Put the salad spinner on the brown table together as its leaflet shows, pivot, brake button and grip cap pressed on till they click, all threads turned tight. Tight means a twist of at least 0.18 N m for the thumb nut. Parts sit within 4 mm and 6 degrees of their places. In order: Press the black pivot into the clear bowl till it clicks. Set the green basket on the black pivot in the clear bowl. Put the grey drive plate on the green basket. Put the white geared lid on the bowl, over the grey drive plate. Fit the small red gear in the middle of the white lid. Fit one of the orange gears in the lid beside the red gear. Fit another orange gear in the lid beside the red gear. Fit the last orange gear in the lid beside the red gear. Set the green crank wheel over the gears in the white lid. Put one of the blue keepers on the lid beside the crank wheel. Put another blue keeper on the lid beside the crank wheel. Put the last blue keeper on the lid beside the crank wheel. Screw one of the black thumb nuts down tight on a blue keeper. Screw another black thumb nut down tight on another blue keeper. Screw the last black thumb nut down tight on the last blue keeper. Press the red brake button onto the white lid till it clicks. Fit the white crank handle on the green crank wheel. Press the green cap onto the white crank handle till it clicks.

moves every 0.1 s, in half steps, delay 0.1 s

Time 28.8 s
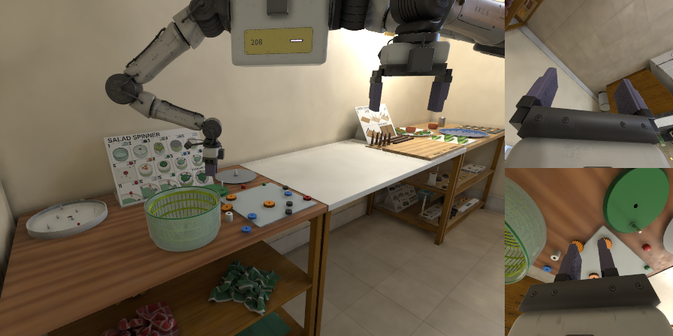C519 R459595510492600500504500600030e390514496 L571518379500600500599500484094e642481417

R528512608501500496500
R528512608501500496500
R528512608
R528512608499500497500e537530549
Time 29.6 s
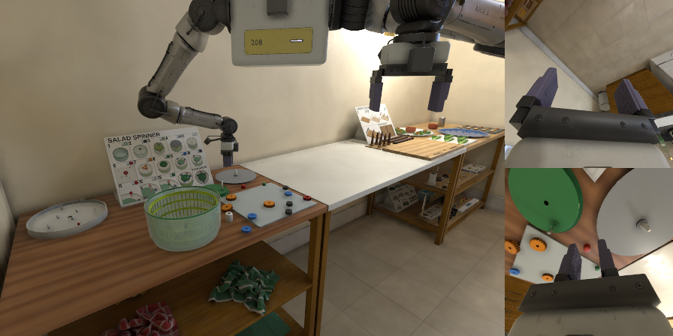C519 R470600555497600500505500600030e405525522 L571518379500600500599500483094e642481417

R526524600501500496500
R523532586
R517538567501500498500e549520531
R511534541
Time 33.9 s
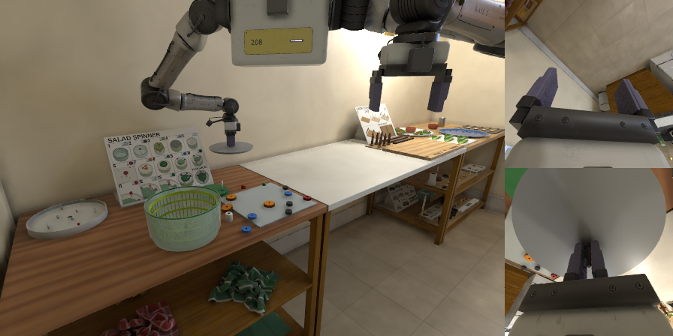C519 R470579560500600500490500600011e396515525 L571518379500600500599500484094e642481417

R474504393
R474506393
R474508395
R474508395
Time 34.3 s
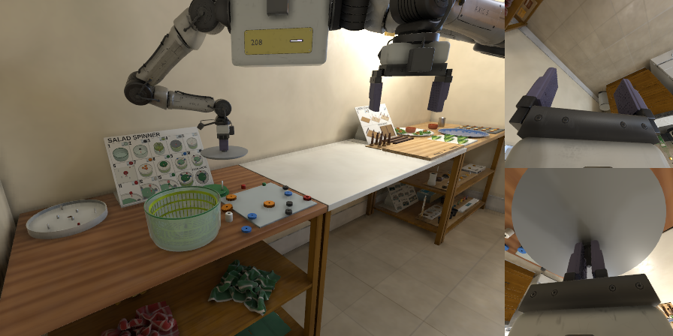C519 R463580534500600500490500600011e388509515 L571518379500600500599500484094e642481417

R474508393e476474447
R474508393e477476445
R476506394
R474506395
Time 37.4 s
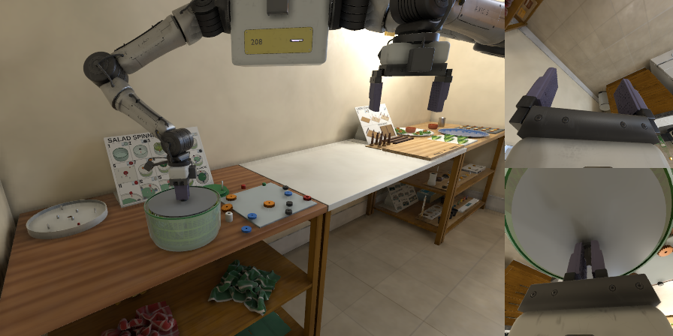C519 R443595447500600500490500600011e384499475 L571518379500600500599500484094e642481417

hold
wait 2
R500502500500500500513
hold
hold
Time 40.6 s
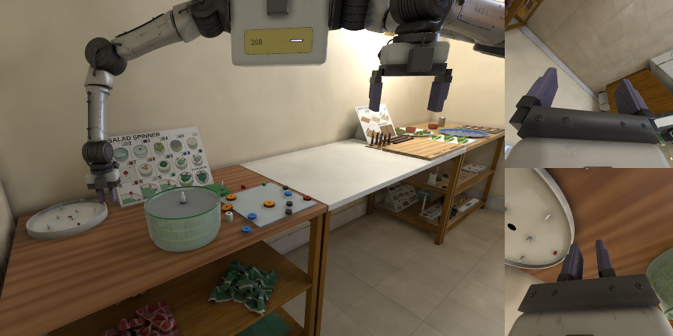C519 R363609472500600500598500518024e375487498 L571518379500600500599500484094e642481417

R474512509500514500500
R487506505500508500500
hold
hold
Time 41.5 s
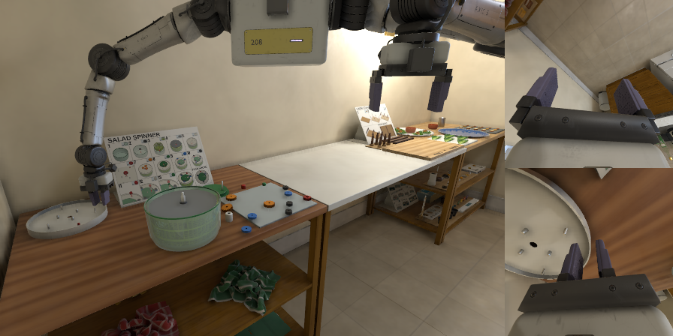C519 R358612474500600500600500508024e376489498 L571518379500600500599500483094e642481417

R502536497
R506546499
R501542498
R499532502
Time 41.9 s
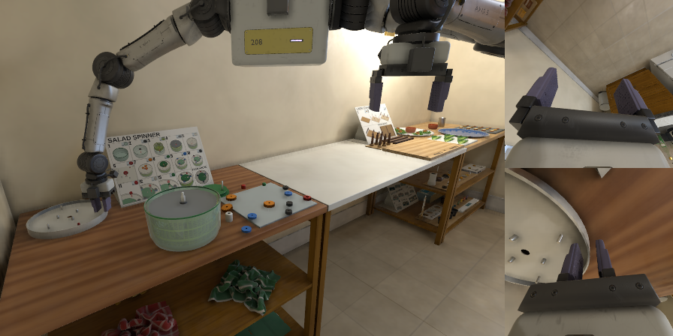C519 R359620473500600500600500508024e380499497 L571518379500600500599500484094e642481417

R499522502
R500512500
R500504500
hold
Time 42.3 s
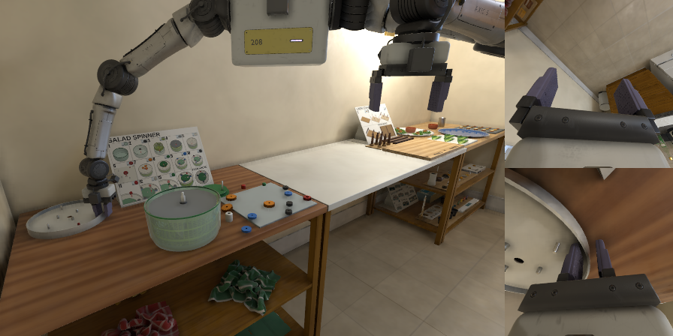C519 R359623473500600500600500508024e382502496 L571518379500600500599500483094e642481417

R497498501500500500476
R500500500
hold
hold
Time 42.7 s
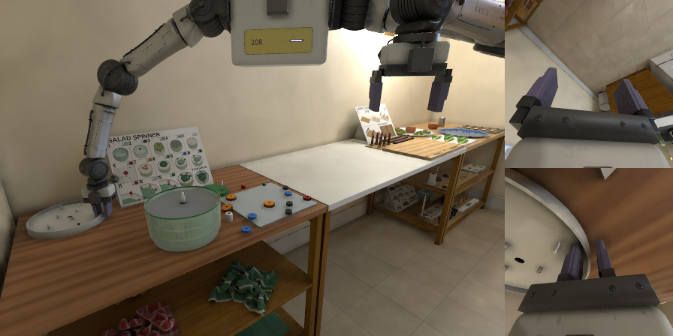C519 R359623474500600500600500508012e382502496 L571518379500600500599500483094e642481417

hold
hold
hold
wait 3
R501476498
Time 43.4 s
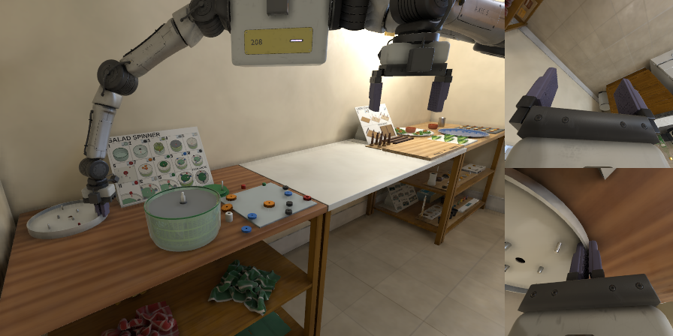C519 R358623474500600500600500509005e382502496 L571518379500600500599500484094e642481417

R504448498502498501500
R514424500501494503500e457412502
R538412502499488502500
R564418502500482500500
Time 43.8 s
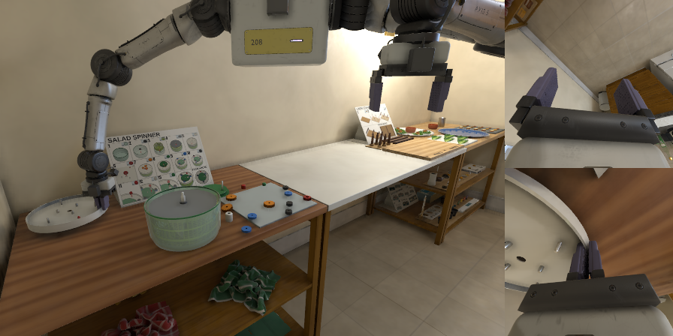C519 R363609473500600500599500513006e374485498 L571518379500600500599500484094e642481417

R581428502500478500500
R589438500500474500500
R592444497500472500500
R593452498500474500500
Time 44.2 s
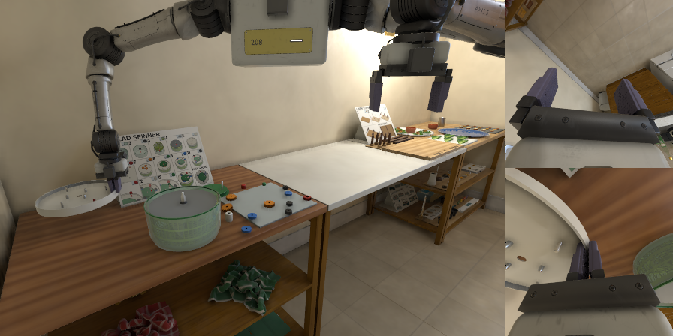C519 R379596474500600501596500529006e371474504 L571518379500600500599500483094e642481417

R598460499499476502500
R597468500499474502500
R593474498500470500500
R595478499500470500500
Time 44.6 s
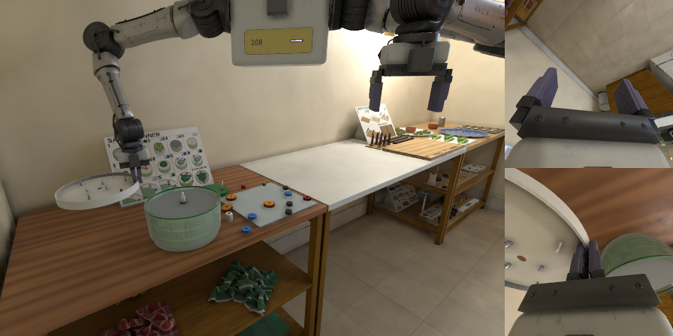C519 R403588474500600501586499550006e371473505 L571518379500600500599500484094e642481417

R601480501499470502500
R607480500499470502500
R608480498500468500500
R605480499500468500500e514548461
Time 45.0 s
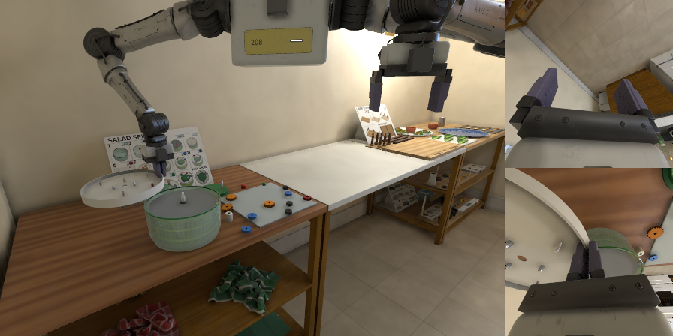C519 R422584474500600501574500567006e373481501 L571518379500600500599500484094e642481417

R604480501498470499500
R598482499497470501500
R589486500499470502500
R575492500500476500500
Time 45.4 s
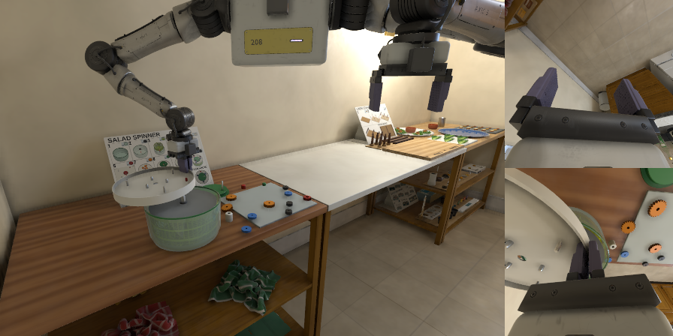C519 R447580474500600501554500584006e378493492 L571518379500600500599500483094e642481417

R559496499500484500500
R542500499497492501500
R529502500497496501500
R514502500497498501500
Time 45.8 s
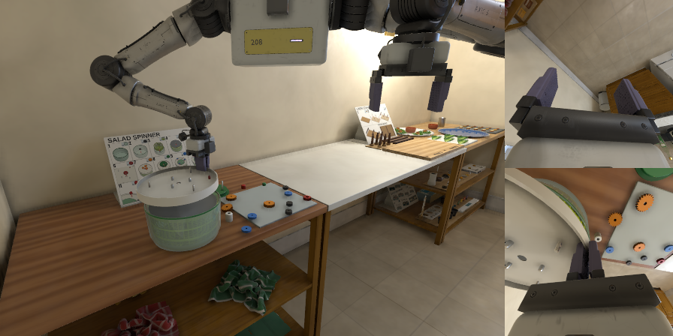C519 R456580474500600501548499588006e383501487 L571518379500600500599500484094e642481417

hold
hold
hold
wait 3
R498514496495498504500
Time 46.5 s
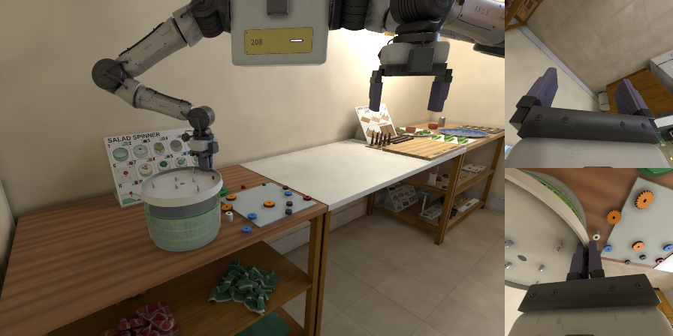C519 R457580474500600501547499588006e383502487 L571518379500600500599500483094e642481417

R496528495493498507500
R497532498e510514492
R498526499
R498524496
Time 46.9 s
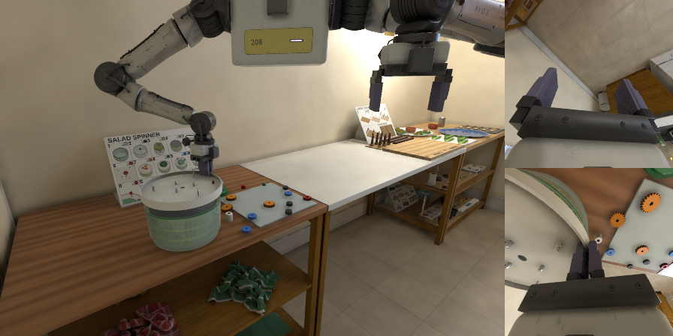C519 R457586474498600498546503589006e385505485 L571518379500600500599500484094e642481417

R500524500
R500522500
R498522499
R498520499
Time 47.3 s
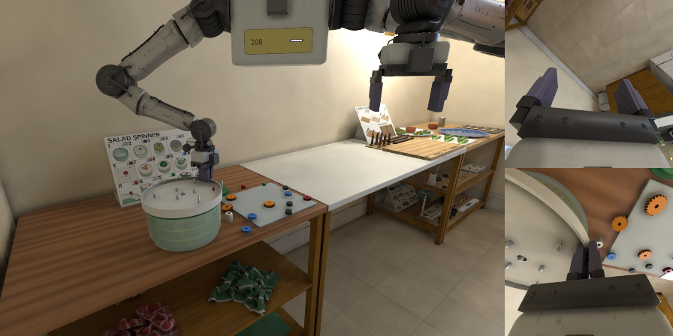C519 R457592473498600498546503589006e387507485 L571518379500600500599500484094e642481417

R500516500
hold
hold
hold
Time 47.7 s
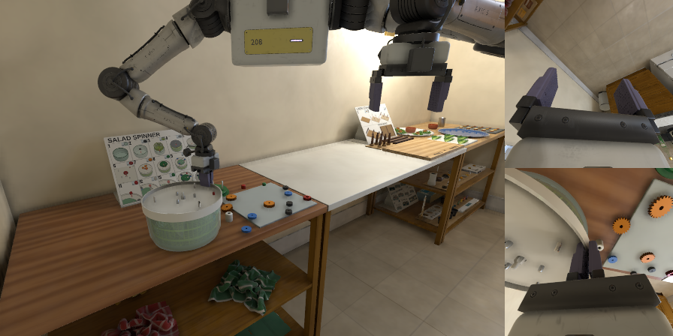C519 R457594473498600498546503589006e387508485 L571518379500600500599500483094e642481417

hold
hold
R498500499500500500512
hold
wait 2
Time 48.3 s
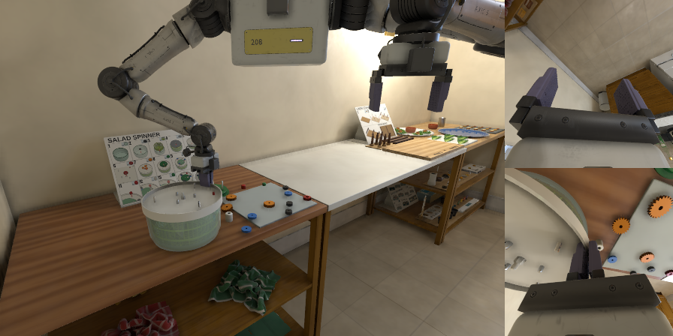C519 R457594473498600499546502589008e387508485 L571518379500600500599500483094e642481417

R500500500
hold
hold
hold
R500482500
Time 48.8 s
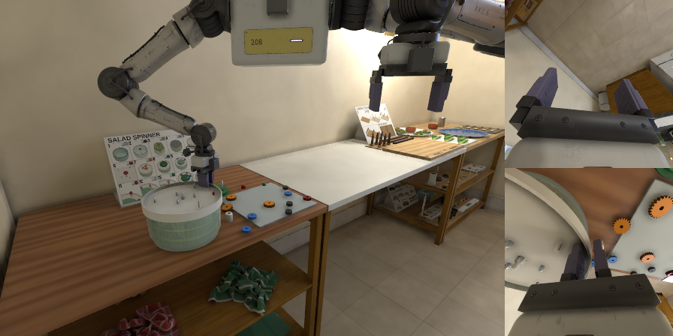C519 R456594473498600498546503589018e387508485 L571518379500600500599500484094e642481417

R500464500
R500454500
R502454501
R500466500
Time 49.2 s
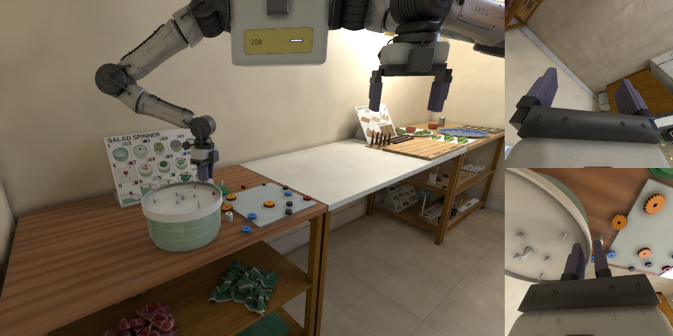C519 R457584473498600498546503589018e385504486 L571518379500600500599500483094e642481417

R500478500
hold
hold
hold
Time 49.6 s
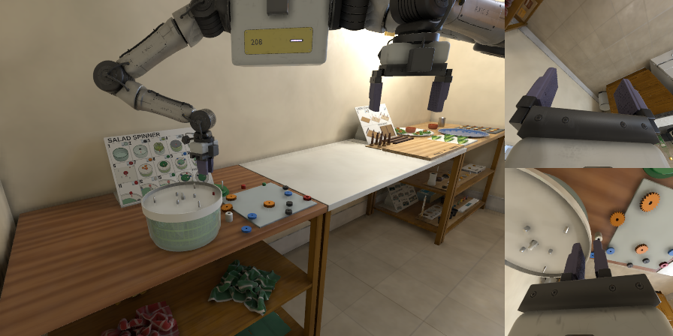C519 R457582473498600498546503589018e384503486 L571518379500600500599500484094e642481417

R498500499
R495500497 B498502500
R490500493 B497504500
R490500493 B495505500
R486500488 B493506500
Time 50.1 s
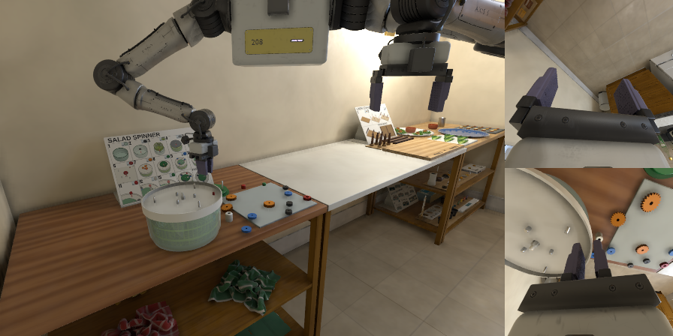C519 R457582473498600498546503589018e384502488 L572518380500600500599500484094e644481418

R481500489 B492508500
R481500485 B491509499
R479500481 B490510499
R474500482 B489511500
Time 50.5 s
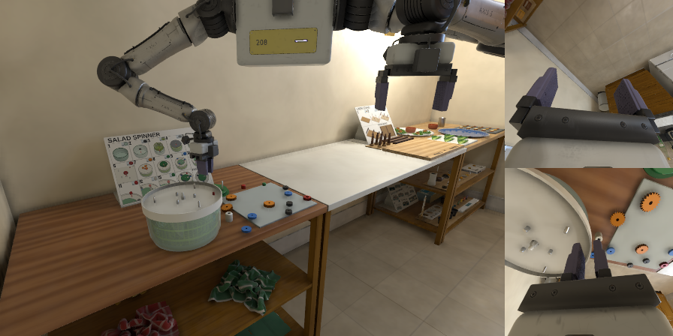C519 R456582473498600498546503589018e387498491 L576518383500600500599500483094e648481421

R476500481 B489511500
R475500483 B489510500
R475500483 B489510500
R477500484 B490510500
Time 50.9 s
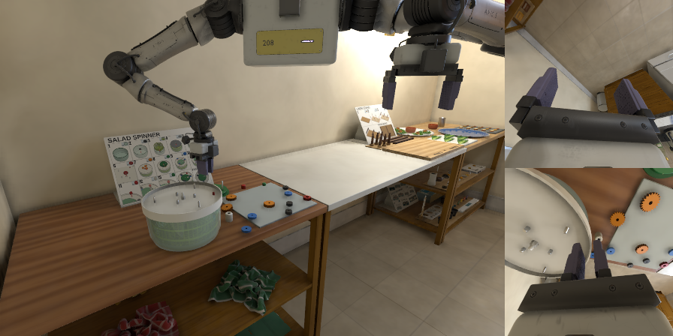C519 R456582473498600498546503589018e390495496 L581518387500600500599500483094e653481425

R481500485 B491509500
R481498485 B492508500
R483498489 B494506500
R491500492 B495504500
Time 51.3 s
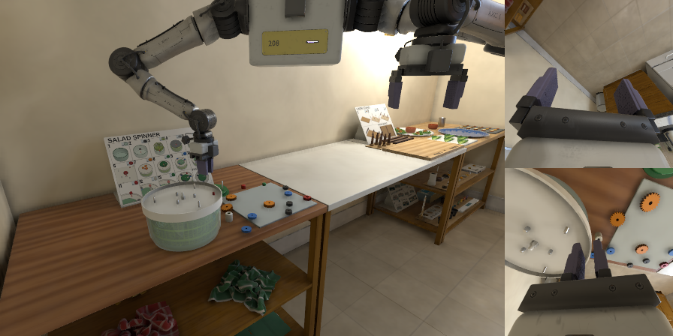C519 R457582473498600498546503589018e393492499 L586518390500600500599500483094e657481428

R492500494 B497503500
hold
hold
hold
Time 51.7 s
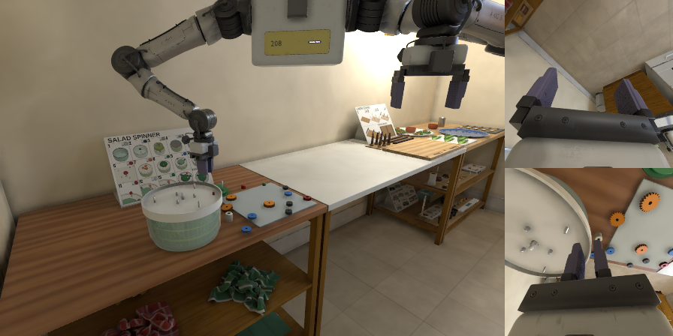C519 R457582473498600498547503588018e394492500 L587518391500600500599500483094e658481428

hold
hold
R522506507500500500528
R546514517
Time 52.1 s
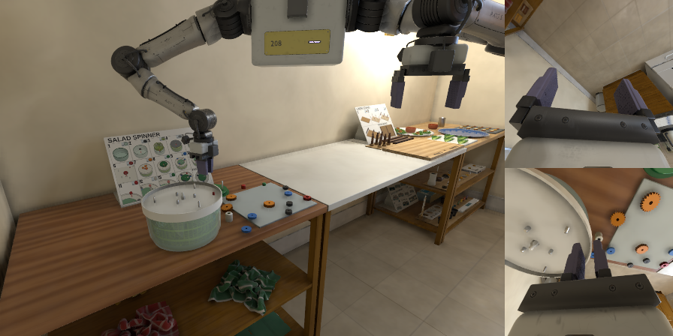C519 R458583474498600498547503588018e394493499 L586518391500600500599500483094e658481428

R572524525
R587528528501498498500
R596530534
R597530535
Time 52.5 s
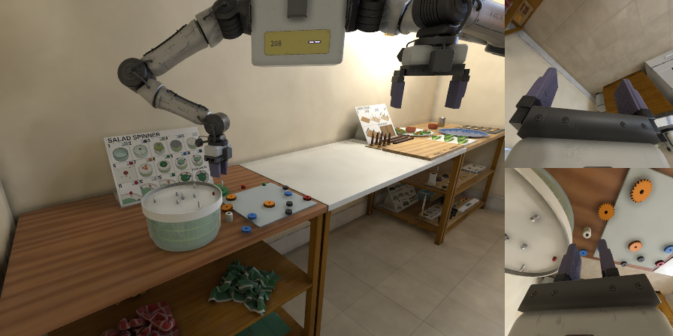C519 R476588480498600498546502589044e404508495 L586518391500600500599500483094e658481428

R597530535e568578478
R597530532500498500500
R597530532
R596528534501498498500
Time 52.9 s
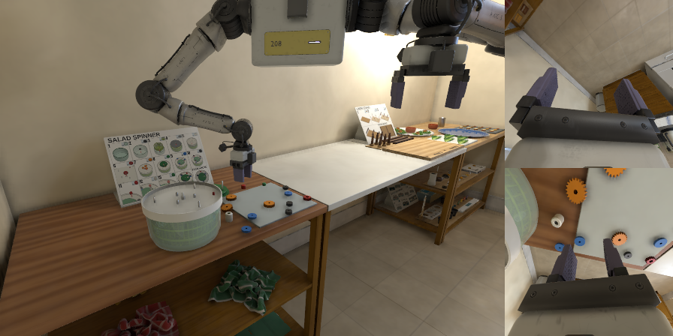C519 R494594486498600498545502589046e420524492 L586518391500600500599500483094e658481428

R597528535
R596530534
R597530535501498498500e591550501
R596530534e593544503
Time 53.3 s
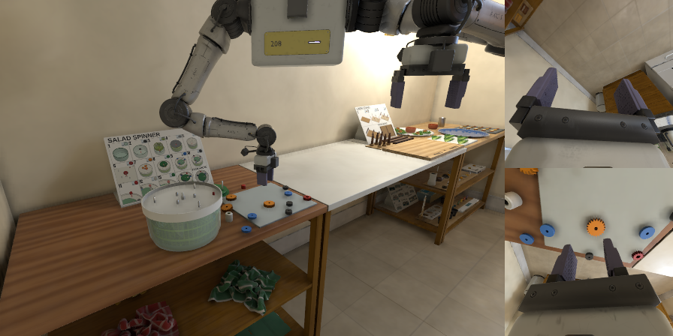C519 R515601493499600499544501590046e438537492 L586518391500600500599500483094e658481428

R595530531e595540509
R597530535
R597528535501498498500
R592526531
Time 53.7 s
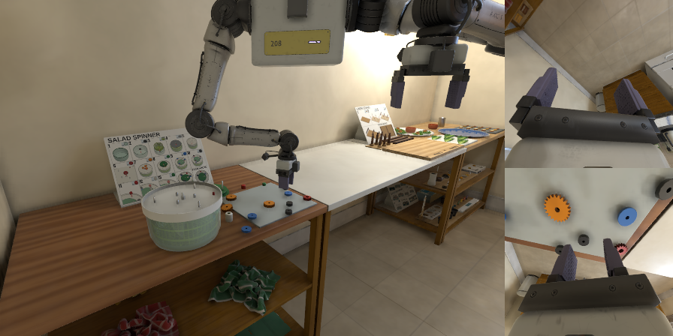C519 R539608502500600500543500590046e459545496 L587518391500600500599500483094e658481428

R581524526
R567520522
R546514517e548504504
R528508509e530502499
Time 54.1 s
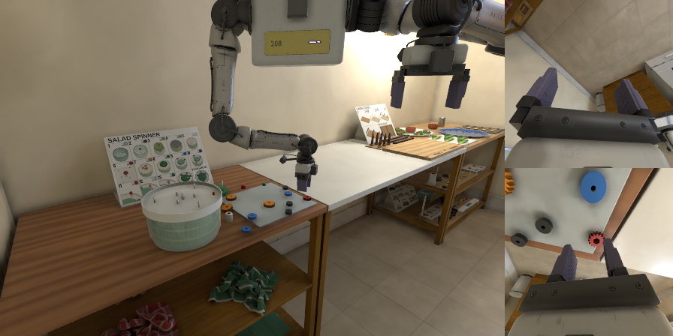C519 R554613507500600500543500590046e474547499 L587518391500600500599500483094e658481428

R512504503e513500502
hold
hold
hold
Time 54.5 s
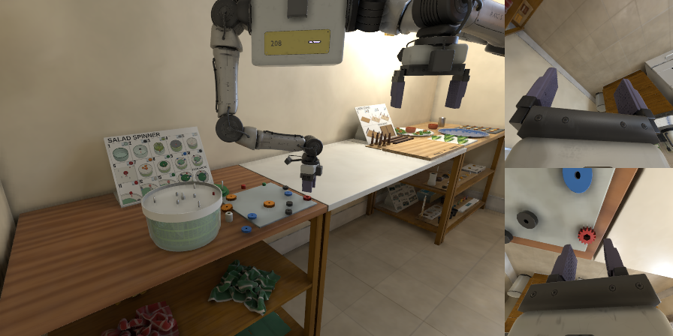C519 R555613507500600500543500590046e476547499 L586518391500600500599500483094e658481428

hold
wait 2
R498502499500508500500
R497506501500518500500
R497508501500524500500
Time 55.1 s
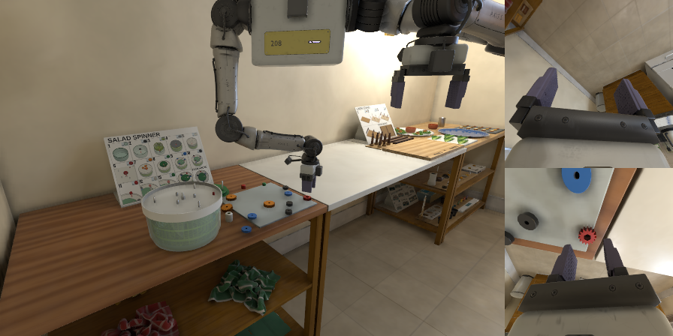C519 R555614507500600500551500586046e476547500 L586518391500600500599500483094e658481428

R497508501500526500500
R498508499500528500500
R497508501500528500500
R496510499500526500500
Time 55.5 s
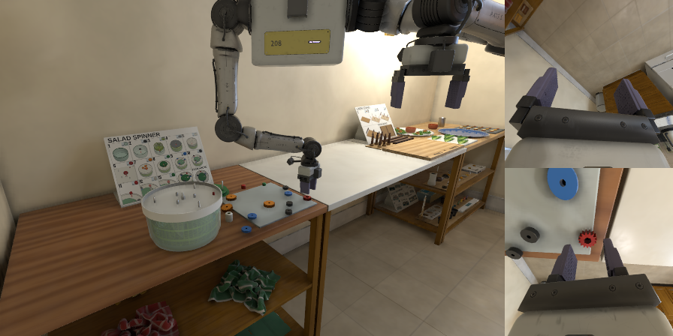C519 R554616507500600500567500574046e476548505 L586518391500600500599500483094e658481428

R496512499500524500500
R498526499500514500500
R500538500
R500534500
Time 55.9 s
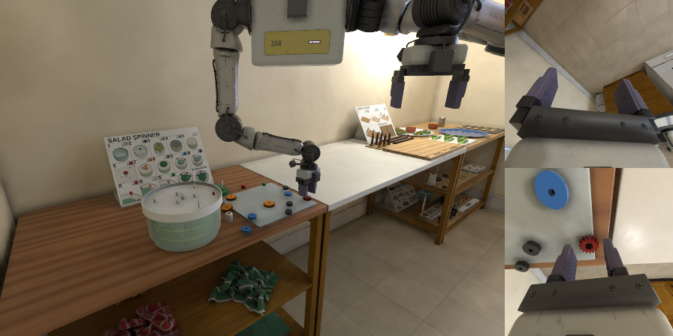C519 R554622507500600500573500568046e477548508 L587518391500600500599500483094e658481428

R500522500500500500500
R500512500
hold
hold
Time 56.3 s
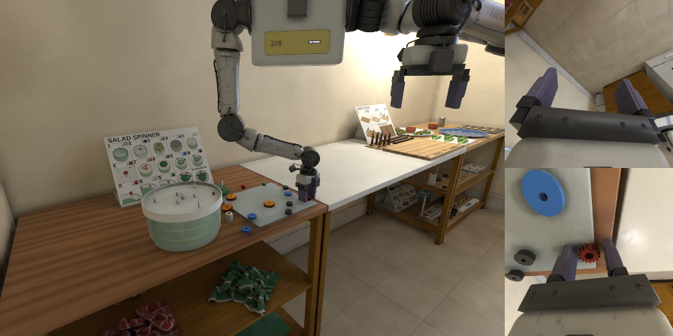C519 R554624507500600500574500568046e478548508 L586518391500600500599500483094e658481428

R500498500500500500460
R500498500500500500460
R500500500500500500460e498500492
hold
R501500498500500500460
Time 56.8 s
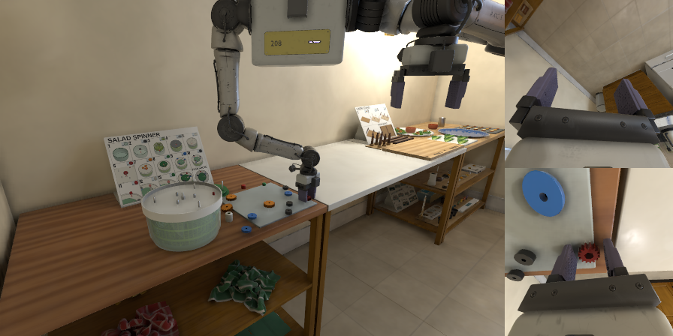C519 R554624507500600500574500568040e478548507 L586518391500600500599500483094e658481428

R500500500500500500465
R500500500
hold
hold
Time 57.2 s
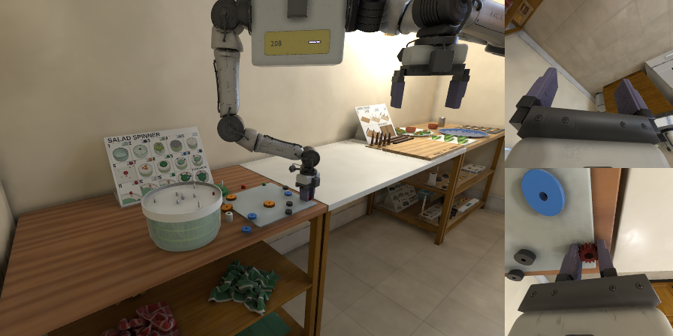C519 R554624507500600500574500568027e478548507 L586518391500600500599500483094e658481428

hold
R497474498
R487450494
R460440477500492500500
R433442464500486500500
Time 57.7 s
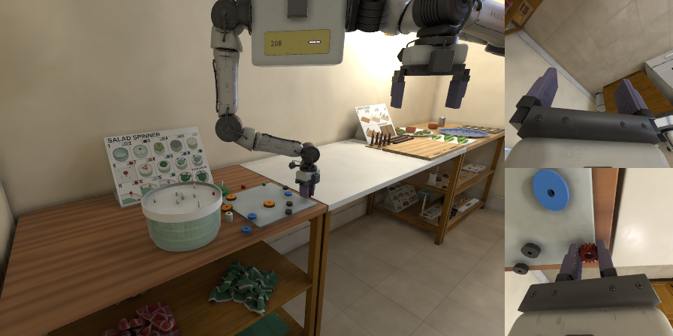C519 R550616505500600500572500569027e471548506 L587518391500600500599500483094e658481428

R414448452500484500500e408482457
R408456450500482500500e408476454
R407460449501482503500e407470456
R407460449501482503500
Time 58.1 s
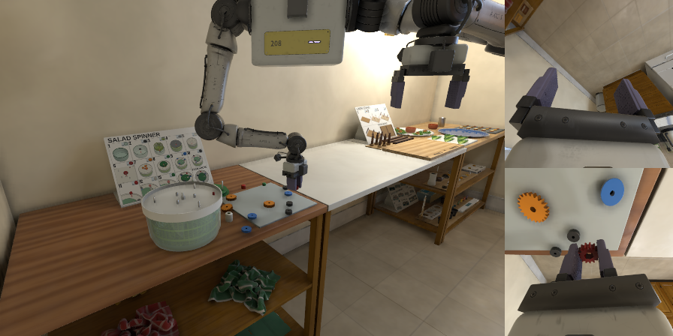C519 R534606496501600500564499577027e451543497 L586518391500600500599500483094e658481428

R407460449500482500500
R407460449500482500500
R406460450500482500500
R407460449500482500500
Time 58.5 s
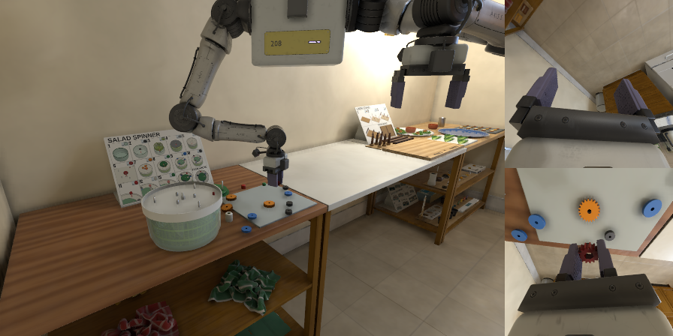C519 R512596484500600500551500586027e432533490 L586518391500600500599500483094e658481428

R407464449500482500500e418432471
R407466449502482501500
R405470448502480501500
R405474448500480500500
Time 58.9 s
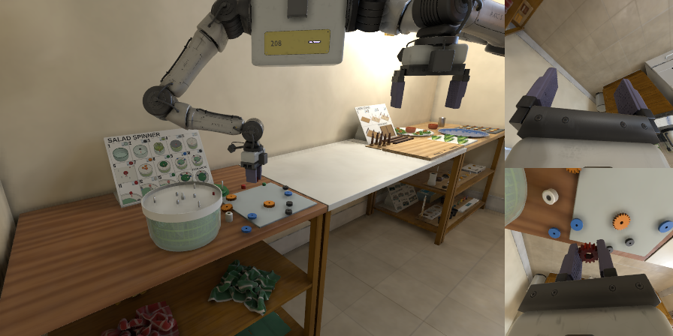C519 R494589474500600501541499591027e415517486 L586518391500600500599500483094e658481428

R405480448500482500500
R403482446500482500500
R402484448499482502500
R401484447499482502500
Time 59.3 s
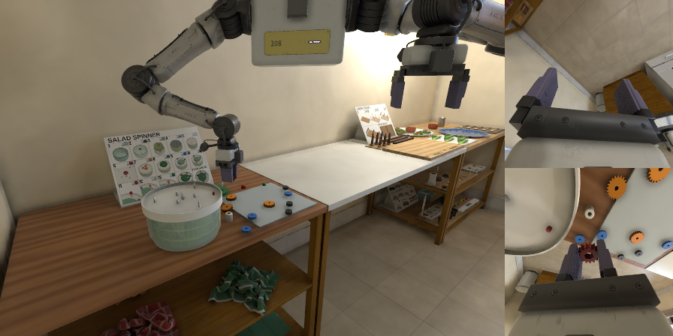C519 R473585462500600500527499596027e402502487 L586518391500600500599500483094e658481428

R403486446500480500500
R405486448500480500500
R415486454500484500500
R431488463500488500500
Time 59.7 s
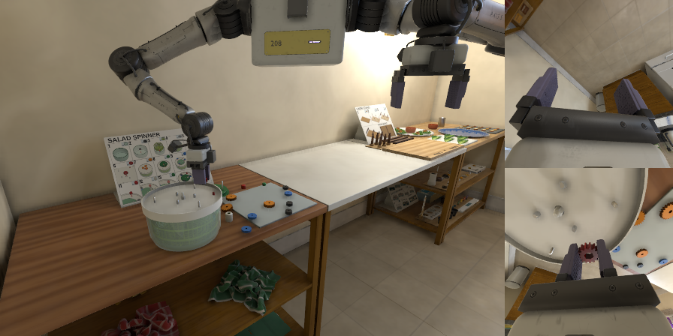C519 R450581450500600500512500599027e395490490 L586518391500600500599500483094e658481428

R453492473500490500500
R471496483
R486498493499498502500e496488495
Re499492494
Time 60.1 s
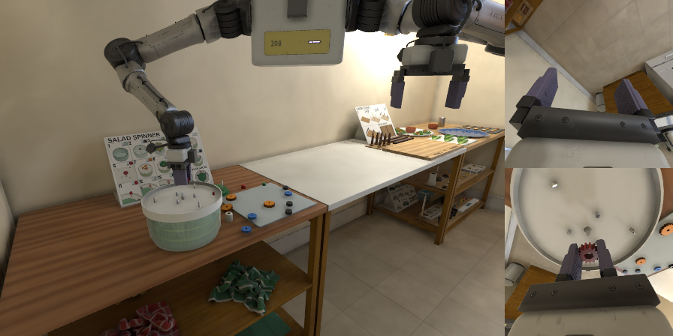C519 R443580446500600500507500600027e393486490 L586518391500600500599500483094e658481428

R500500500
hold
hold
hold
